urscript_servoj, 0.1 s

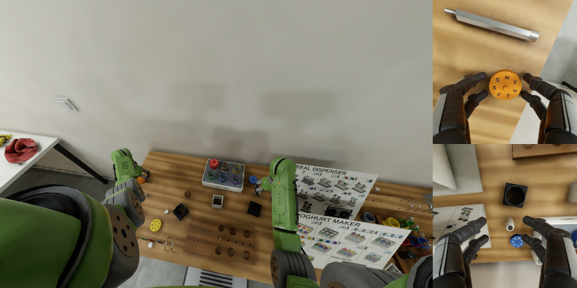R joints -1 -24 53 78 128 136 42, 428 -194 143, 0 -1 -100, 6 100 -1, 62, tips 18 -39 147, 18 39 146, -18 39 146, -18 -39 147. L joints 45 38 -5 45 152 93 31, 449 561 15, 0 0 -100, -22 97 0, 61, tips 18 39 147, 18 -39 147, -18 -39 147, -18 39 147. Torso joints 815. Base. Camera 109 14 877, 63 10 -77, 16 -99 0
servoj([-0.0112, -0.4261, 0.9312, 1.3686, 2.2395, 2.3820, 0.7392]) # right
rq_move(130) # right
set_thumb([0.018, -0.039, 0.147]) # right
set_index([0.018, 0.039, 0.146]) # right
set_middle([-0.018, 0.039, 0.146]) # right
set_ring([-0.018, -0.039, 0.147]) # right
servoj([0.7791, 0.6649, -0.0935, 0.7880, 2.6590, 1.6208, 0.5327]) # left
rq_move(131) # left
set_thumb([0.018, 0.039, 0.147]) # left
set_index([0.018, -0.039, 0.147]) # left
set_middle([-0.018, -0.039, 0.147]) # left
set_ring([-0.018, 0.039, 0.147]) # left
set_torso([0.815])
set_base([0.000, 0.000, 0.0000])

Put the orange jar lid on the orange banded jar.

servoj([0.0069, -0.4350, 0.9584, 1.3635, 2.2272, 2.4107, 0.7031]) # right
servoj([0.7791, 0.6602, -0.0914, 0.7932, 2.6553, 1.6258, 0.5308]) # left
rq_move(142) # left
set_thumb([0.018, 0.034, 0.147]) # left
set_index([0.018, -0.034, 0.147]) # left
set_middle([-0.018, -0.034, 0.147]) # left
set_ring([-0.018, 0.034, 0.147]) # left
set_base([0.000, 0.000, 0.0001])
